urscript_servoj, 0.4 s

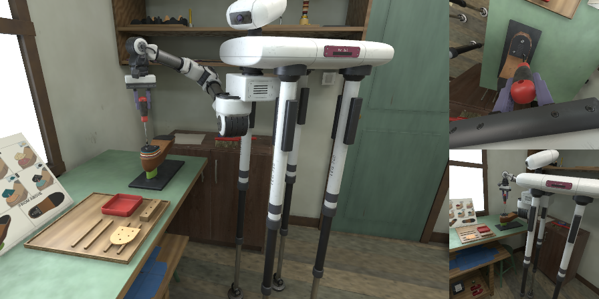R joints 93 110 -60 113 -59 108 -62, 560 -190 329, -1 -2 -100, 100 5 -1, 31. Torso joints 657. Base. Camera 567 874 521, -30 -89 -35, -95 31 2
servoj([1.6152, 1.9204, -1.0465, 1.9693, -1.0313, 1.8902, -1.0900])
rq_move(182)
set_torso([0.657])
set_base([0.000, 0.000, 0.0000])

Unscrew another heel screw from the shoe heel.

servoj([1.6035, 1.9074, -1.0414, 1.9706, -1.0402, 1.8880, -2.0500])
rq_move(205)
set_base([0.000, 0.000, -0.0001])
